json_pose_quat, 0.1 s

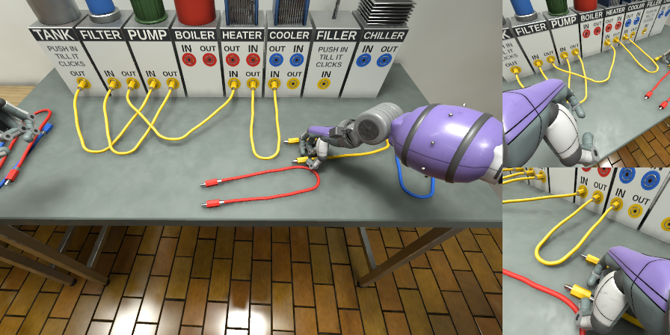R 557 -145 4, -19 33 -93, 96 25 -10, 11, tips 17 28 106, 17 66 108, 6 43 74, -10 40 66. L 424 402 192, -26 -41 -87, -96 18 21, 16, tips 17 -25 106, 17 -69 108, 6 -43 74, -10 -40 66. Base. Head 0 52. Camera 142 0 502, 62 0 -79, 0 -100 0
{"right": {"position": [0.557, -0.145, 0.004], "rotation": [0.179, -0.608, -0.770, -0.073], "gripper": 0.011, "thumb": [0.017, 0.028, 0.106], "index": [0.017, 0.066, 0.108], "middle": [0.006, 0.043, 0.074], "ring": [-0.010, 0.040, 0.066]}, "left": {"position": [0.424, 0.402, 0.192], "rotation": [0.243, 0.637, -0.728, 0.071], "gripper": 0.016, "thumb": [0.017, -0.025, 0.106], "index": [0.017, -0.069, 0.108], "middle": [0.006, -0.043, 0.074], "ring": [-0.010, -0.040, 0.066]}, "base": [0.000, 0.000, 0.000], "head": [0.000, 0.906]}

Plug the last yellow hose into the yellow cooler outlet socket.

{"right": {"position": [0.560, -0.145, 0.002], "rotation": [0.178, -0.615, -0.765, -0.075], "gripper": 0.012, "index": [0.018, 0.066, 0.107]}, "left": {"position": [0.425, 0.402, 0.191], "index": [0.017, -0.068, 0.108], "middle": [0.006, -0.044, 0.074]}, "head": [0.002, 0.906]}
